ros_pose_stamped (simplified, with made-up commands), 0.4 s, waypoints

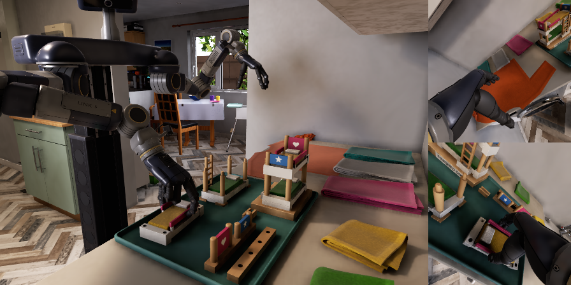R 463 -184 49, 0 -1 -100, 100 7 0, 68, tips 14 5 125, 24 88 125, 7 88 125, -10 40 62, -21 39 56. L 350 454 311, 0 0 -100, -100 0 0, 96, tips 15 12 123, 21 -106 124, 4 -106 125, -13 -107 122, -28 -104 102. Base. Camera 888 -669 374, -53 81 -25, 84 54 -1
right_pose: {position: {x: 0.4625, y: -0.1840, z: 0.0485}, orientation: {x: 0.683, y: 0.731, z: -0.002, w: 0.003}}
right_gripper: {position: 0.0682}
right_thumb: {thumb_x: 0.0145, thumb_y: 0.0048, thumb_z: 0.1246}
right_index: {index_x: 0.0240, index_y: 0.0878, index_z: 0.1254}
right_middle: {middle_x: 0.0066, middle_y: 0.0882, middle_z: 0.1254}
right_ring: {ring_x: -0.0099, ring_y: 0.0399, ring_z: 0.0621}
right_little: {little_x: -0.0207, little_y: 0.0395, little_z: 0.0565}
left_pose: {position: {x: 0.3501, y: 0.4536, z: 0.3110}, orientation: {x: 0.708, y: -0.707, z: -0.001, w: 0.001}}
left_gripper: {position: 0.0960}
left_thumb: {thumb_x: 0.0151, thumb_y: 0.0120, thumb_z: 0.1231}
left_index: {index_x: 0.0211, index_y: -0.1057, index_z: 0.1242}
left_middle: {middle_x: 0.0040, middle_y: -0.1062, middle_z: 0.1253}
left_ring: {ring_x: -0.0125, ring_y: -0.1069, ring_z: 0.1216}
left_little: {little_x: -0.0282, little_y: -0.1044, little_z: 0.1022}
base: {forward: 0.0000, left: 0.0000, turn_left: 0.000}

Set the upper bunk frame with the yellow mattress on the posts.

right_pose: {position: {x: 0.4628, y: -0.1825, z: 0.0812}, orientation: {x: 0.683, y: 0.731, z: -0.002, w: 0.003}}
right_gripper: {position: 0.0531}
right_thumb: {thumb_x: 0.0166, thumb_y: 0.0359, thumb_z: 0.1206}
right_index: {index_x: 0.0229, index_y: 0.0730, index_z: 0.1248}
right_middle: {middle_x: 0.0063, middle_y: 0.0737, middle_z: 0.1235}
right_ring: {ring_x: -0.0098, ring_y: 0.0404, ring_z: 0.0578}
right_little: {little_x: -0.0207, little_y: 0.0395, little_z: 0.0541}
left_pose: {position: {x: 0.3500, y: 0.4534, z: 0.3111}, orientation: {x: 0.708, y: -0.707, z: -0.001, w: 0.000}}
base: {forward: -0.0001, left: 0.0000, turn_left: 0.000}
